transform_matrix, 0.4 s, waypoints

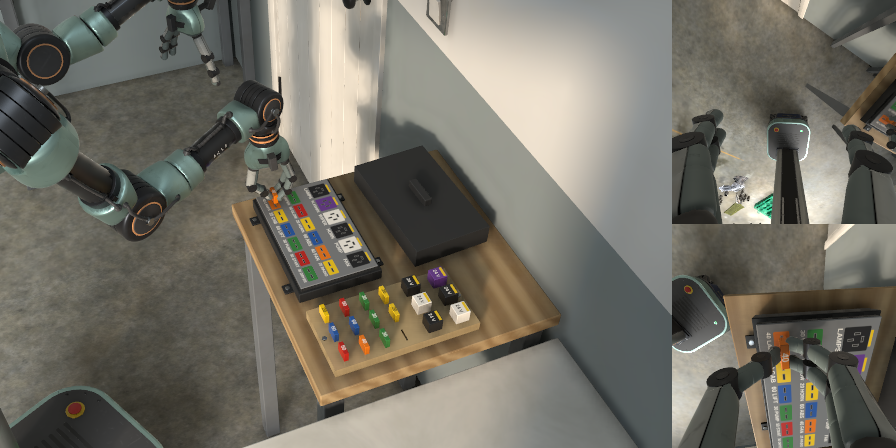R 563 -216 43, 7 -3 -100, 89 -44 8, 2, tips 0 -9 144, 12 9 146, -12 9 146. L 617 70 196, 0 0 -100, 0 -100 0, 126, tips 0 75 145, 12 -74 147, -12 -74 147. Base. Camera -318 -1155 1243, 53 46 -71, 66 -75 1
right matrix: 0.441 0.895 0.071 0.563 0.898 -0.439 -0.033 -0.216 0.002 0.078 -0.997 0.043; gripper: 0.002; thumb: 0.000 -0.009 0.144; index: 0.012 0.009 0.146; middle: -0.012 0.009 0.146
left matrix: 1.000 0.001 -0.002 0.617 0.001 -1.000 0.002 0.070 -0.002 -0.002 -1.000 0.196; gripper: 0.126; thumb: 0.000 0.075 0.145; index: 0.012 -0.074 0.147; middle: -0.012 -0.074 0.147
base: 0.000 0.000 0.000

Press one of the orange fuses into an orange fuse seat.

right matrix: 0.440 0.893 0.089 0.561 0.898 -0.439 -0.040 -0.216 0.004 0.098 -0.995 0.033; gripper: 0.000; thumb: 0.000 0.028 0.115; index: 0.012 -0.024 0.125; middle: -0.012 -0.024 0.125
left matrix: 1.000 0.000 -0.001 0.617 0.000 -1.000 0.001 0.069 -0.001 -0.001 -1.000 0.195
base: 0.000 0.000 0.001
